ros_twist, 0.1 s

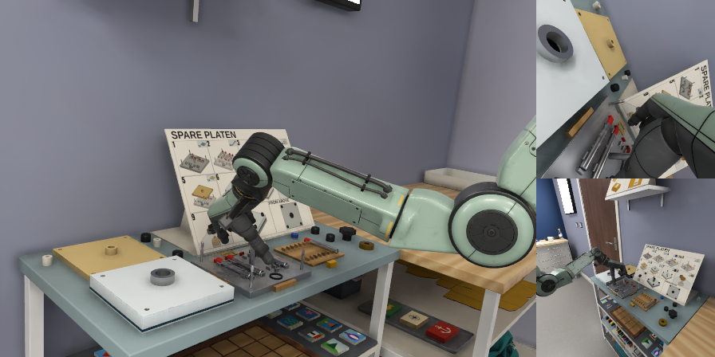R 673 128 61, 5 -52 -85, 100 9 0, 78, tips 20 -10 148, 19 121 150, 8 52 90, -14 48 80. Base. Camera -4 691 377, 73 -66 -19, -65 -75 9

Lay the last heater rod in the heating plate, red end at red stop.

twist: {linear: {x: 0.010, y: -0.116, z: 0.071}, angular: {x: 0.25, y: 0.05, z: 0.01}}
gripper: {position: 0.075}
thumb: {thumb_x: 0.000, thumb_y: 0.000, thumb_z: 0.000}
index: {index_x: 0.000, index_y: 0.000, index_z: 0.000}
middle: {middle_x: 0.000, middle_y: 0.000, middle_z: 0.000}
ring: {ring_x: 0.000, ring_y: 0.000, ring_z: 0.000}
cmd_vel: {linear: {x: 0.000, y: 0.000}, angular: {z: 0.00}}
